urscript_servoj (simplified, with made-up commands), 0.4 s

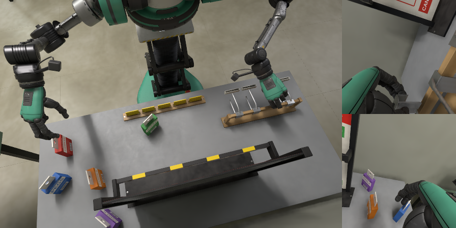R joints 19 68 22 114 60 -83 41, 510 -438 1038, 23 16 -96, 90 -42 14, 56, tips 15 12 125, 24 82 125, 6 84 125, -10 40 66, -22 39 59. L joints 49 76 -55 124 10 -69 45, 538 368 866, 29 56 -78, -96 15 -24, 14, tips 15 -28 124, 24 -58 125, 7 -57 125, -10 -42 57, -22 -42 51. Torso joints 198. Base. Camera 792 -119 1605, -38 6 -92, 22 98 -3
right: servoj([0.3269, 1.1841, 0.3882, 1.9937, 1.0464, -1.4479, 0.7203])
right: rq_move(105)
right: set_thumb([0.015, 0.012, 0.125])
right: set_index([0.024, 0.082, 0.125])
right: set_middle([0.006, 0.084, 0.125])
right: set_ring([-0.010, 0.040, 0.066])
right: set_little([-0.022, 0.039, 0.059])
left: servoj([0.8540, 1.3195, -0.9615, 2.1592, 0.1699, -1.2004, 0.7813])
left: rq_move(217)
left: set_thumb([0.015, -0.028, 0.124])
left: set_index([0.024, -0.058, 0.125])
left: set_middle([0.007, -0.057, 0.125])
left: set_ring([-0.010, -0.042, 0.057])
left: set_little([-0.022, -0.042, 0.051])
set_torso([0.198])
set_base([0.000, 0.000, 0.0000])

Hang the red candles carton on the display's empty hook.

right: servoj([0.1557, 0.9627, 0.5477, 2.0517, 0.8024, -1.3878, 0.8749])
right: rq_move(100)
right: set_thumb([0.015, 0.010, 0.125])
right: set_index([0.024, 0.084, 0.125])
right: set_middle([0.007, 0.083, 0.125])
right: set_ring([-0.010, 0.041, 0.066])
right: set_little([-0.021, 0.040, 0.059])
left: servoj([1.0870, 1.0159, -0.9658, 2.1013, 0.2556, -1.5012, 0.6035])
left: rq_move(254)
left: set_thumb([0.016, -0.046, 0.119])
left: set_index([0.023, -0.050, 0.122])
left: set_middle([0.005, -0.049, 0.120])
left: set_little([-0.021, -0.041, 0.052])
set_torso([0.197])
set_base([0.000, 0.000, -0.0007])
